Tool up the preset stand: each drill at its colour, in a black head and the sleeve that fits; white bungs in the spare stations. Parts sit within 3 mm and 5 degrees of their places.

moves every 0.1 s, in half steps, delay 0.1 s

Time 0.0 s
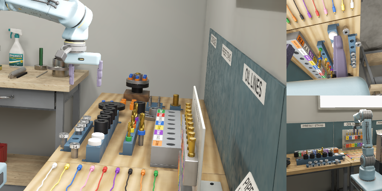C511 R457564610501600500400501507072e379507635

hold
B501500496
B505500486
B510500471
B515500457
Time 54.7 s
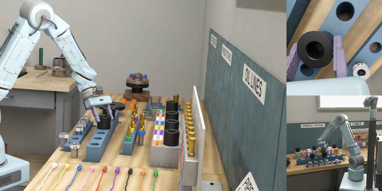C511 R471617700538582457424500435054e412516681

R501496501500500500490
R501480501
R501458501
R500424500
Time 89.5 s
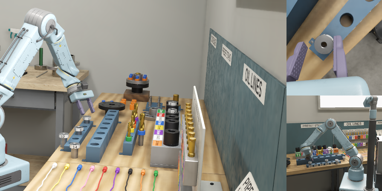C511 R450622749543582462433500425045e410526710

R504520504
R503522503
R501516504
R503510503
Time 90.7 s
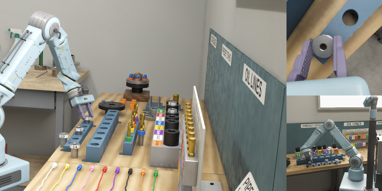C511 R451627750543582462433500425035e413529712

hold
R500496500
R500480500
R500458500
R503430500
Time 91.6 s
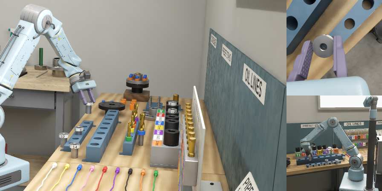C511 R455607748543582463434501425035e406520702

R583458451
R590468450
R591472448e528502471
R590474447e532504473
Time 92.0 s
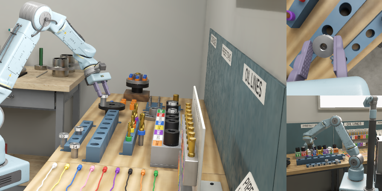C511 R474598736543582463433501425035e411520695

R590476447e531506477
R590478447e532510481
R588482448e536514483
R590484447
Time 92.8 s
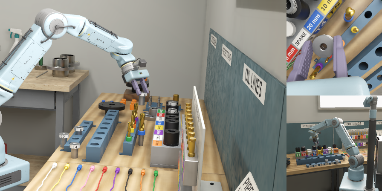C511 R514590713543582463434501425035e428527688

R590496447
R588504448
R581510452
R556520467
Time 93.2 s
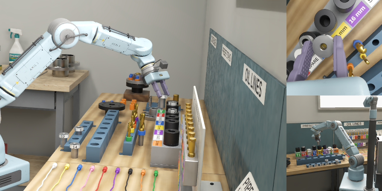C511 R534590701543582463434501425035e440537685

R526524484
R509516498
hold
hold
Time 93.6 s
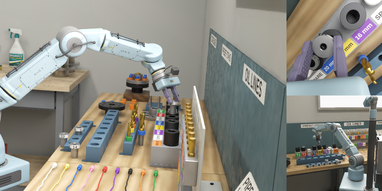C511 R539594697543582463434501425035e443540685

hold
hold
R497506500
R497512500
R500516500e506504495
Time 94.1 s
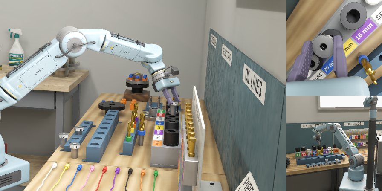C511 R539595698543582463434501425035e443539685

R500520500e507506493
R500536500
R501552501
R500540500
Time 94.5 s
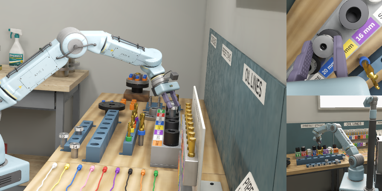C511 R539601697543582462434501425035e445541684

R500522500
R500508500
hold
hold
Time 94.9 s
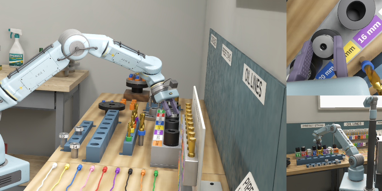C511 R539606697543582463434501425035e445542684

R500502500499500501510
R500502500499500501509
hold
hold
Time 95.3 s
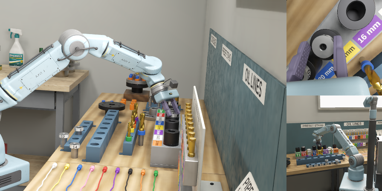C511 R539606697543582462434500425044e445542684

R500498500
R499494499
R496482498
R494468497
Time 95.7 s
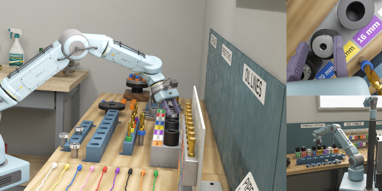C511 R539604697543582462434500425044e445541684

R477462499500502500500
R446464504500506500500
R418476508500510500503
R401494507500512500500
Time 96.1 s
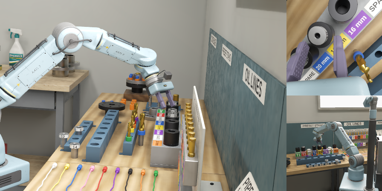C511 R528597698542582461431501428046e436533684

R396512509500514500500
R392520510500514500500
R394526509500514500500
R395528507500514500500e453470500
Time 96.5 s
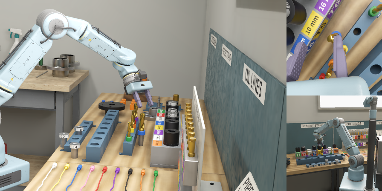C511 R505601700538582457424501435047e423523684

R396530509499512501500e458474498
R395532510500512503500
R398534510501514501500
R398534510500514500500
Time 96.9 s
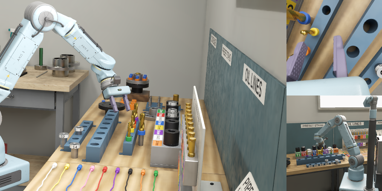C511 R482608702533582453418501443047e413518685

R396534509500512500500
R396534509500512500500
R399536509500514503500
R401536510500514503500
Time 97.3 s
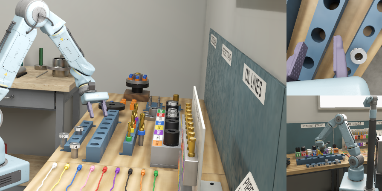C511 R459615704528582450413501451047e406515687

R415534508500510500500
R442530505500506500500
R470522503
R489510502
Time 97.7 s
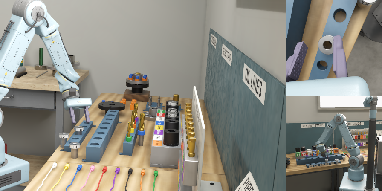C511 R446622705526582449410501456047e404515690

R497502500500502500500
hold
hold
R501506501500500500497
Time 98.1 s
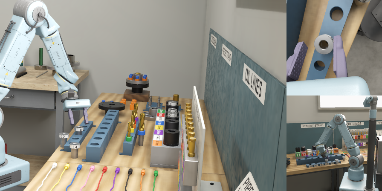C511 R445622705525582449410501457047e405515690

R504512502
R504518502
R501522501
R503518503
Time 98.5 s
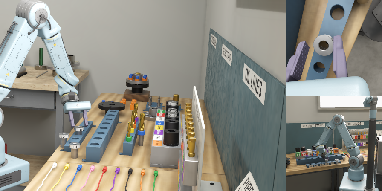C511 R446626706525582449410501457044e407517692

R506510503
R504504502
hold
R500500500500500500460
R500500500500500500460
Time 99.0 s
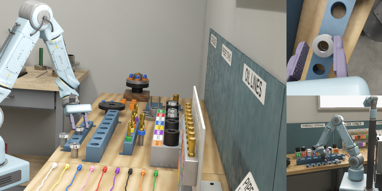C511 R446627706525582449410501457044e409518693

R500500500500500500460
R500500500500500500463
hold
hold
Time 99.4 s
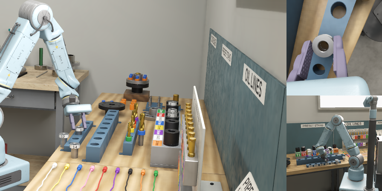C511 R446627706525582449410501457035e409518693

R500496500
R500480500
R500460500
R501440499
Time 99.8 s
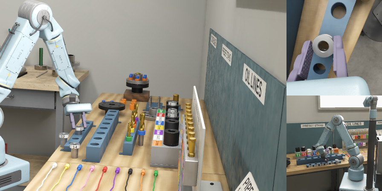C511 R446624706525582449410500457035e406516691

R509426498
R536436491
R564456484
R587466477
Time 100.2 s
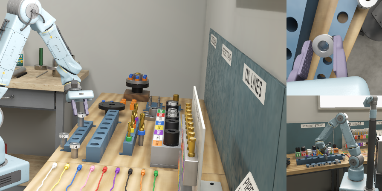C511 R452611705525582449410500457035e401513685

R596470474e536510486
R602470471
R602472471
R600470473
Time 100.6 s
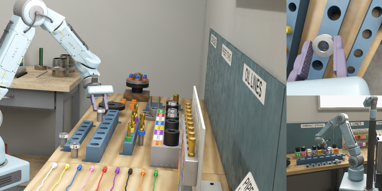C511 R473604699525582449410500457035e409516683

R603470473
R601472474
R600474473
R603474473
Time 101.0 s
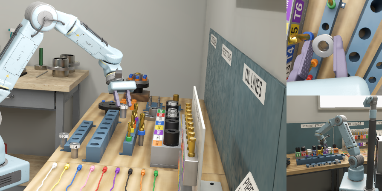C511 R495597693525582449410500457035e420521683

R603474473
R601478474
R602482471
R602488471
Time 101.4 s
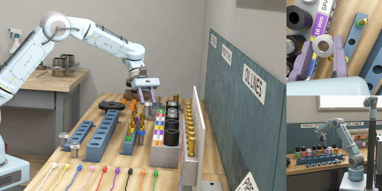C511 R518592686525582449410500457035e434531683

R594494475
R567508484
R539518492
R514512498
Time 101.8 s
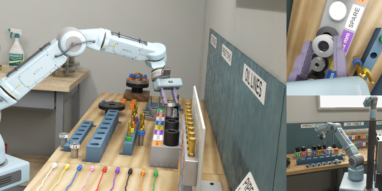C511 R535593681525582449410500457035e445542684

hold
hold
hold
R500500500
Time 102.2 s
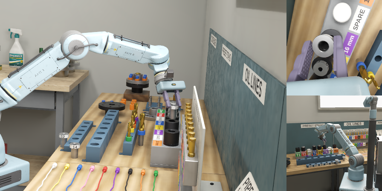C511 R536594681526582449410501456035e446542684

R500504500
R499510501
R499514501
R499516501e505502490
R500528500e507504490
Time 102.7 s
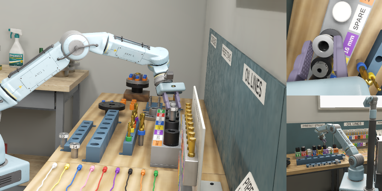C511 R536596681525582449410501456035e446543683

R500546500e509508498
R500548500
R500532500
R500514500
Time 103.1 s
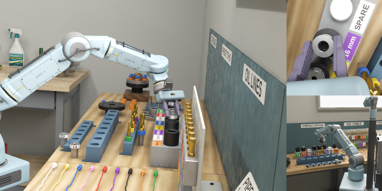C511 R536605681525582448410500456035e448544683

hold
hold
R500502500501500501510
hold
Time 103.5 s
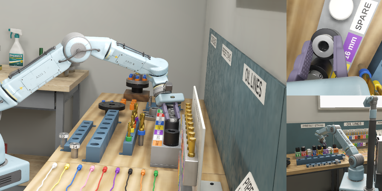C511 R536606681526582449410501456035e448544682

hold
hold
R500498500
R497494500
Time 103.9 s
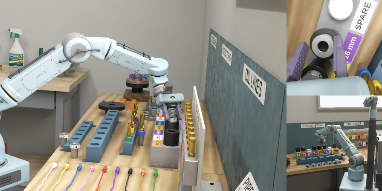C511 R536606681525582449410500456045e448544682

R496484498
R494472497
R478468491499504499500
R448474482497508500500
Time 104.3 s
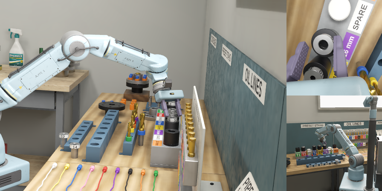C511 R534601680525582448409501457045e445541682

R420484476497512500503
R406498469497516500500
R401510469497518500500
R401518469497518500500
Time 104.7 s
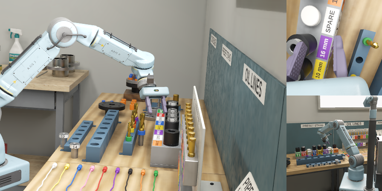C511 R514600674519581444405500468048e432528679

R399520468497518500500
R399522468497518500500
R401524469497518500500
R402526471497516500500
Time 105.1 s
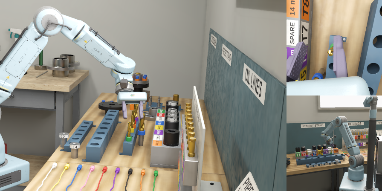C511 R492605667512580441402500481048e421520677

R401528469497516500500
R401528469499518501500
R401528469499518501500
R402528471497518500500e467484485
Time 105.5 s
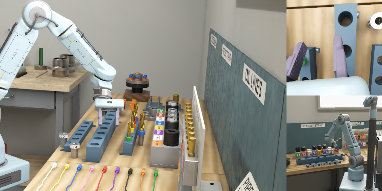C511 R470611660504579438400500493048e411515675

R405532471497518500500
R406536469497516500500
R423536476497512500500
R451534485499508501500
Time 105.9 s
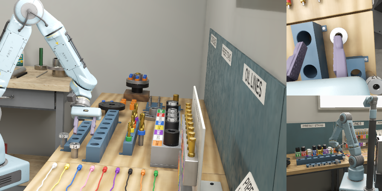C511 R451619654498577436400501505048e407513673

R478524493499506501500
hold
R497502500
hold
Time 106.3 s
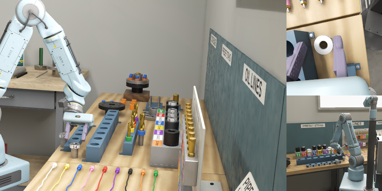C511 R447622653495577436400500508048e408514673

hold
R504506499500500500496
R507514499
R506520500
R501522501
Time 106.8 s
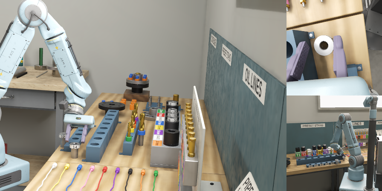C511 R448625653495577436400500508044e411515674

R503518500
R506510500
hold
hold
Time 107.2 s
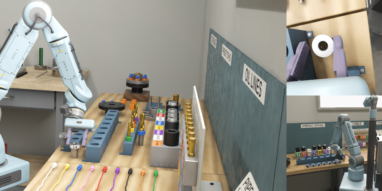C511 R449627653495577436400500508044e414516675

R500500500500500500460
R500500500500500500460
R500500500500500500460
R500500500500500500465
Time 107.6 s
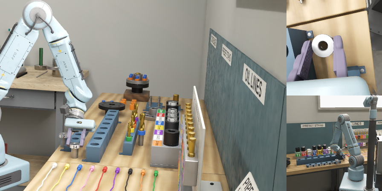C511 R449627653495577436400500508035e414516675

hold
hold
R500498500
R500482500
R503458500
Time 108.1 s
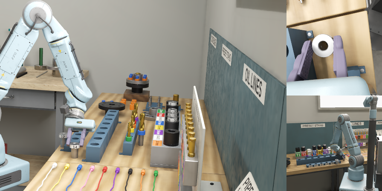C511 R449626653495577436400500508035e413516674

R513428499
R526408498
R547408498
R567418496500500500500
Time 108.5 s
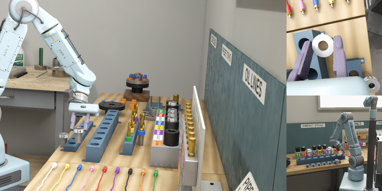C511 R455608653496577436400501507035e401511671

R585436495
R595448494
R601462494
R604470494
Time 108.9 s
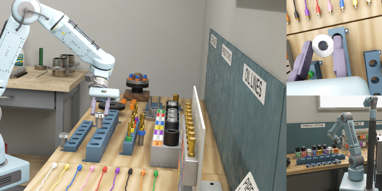C511 R475596652495577436400500508035e409514672

R606476494
R609482494e576540500
R608484493
R609488492
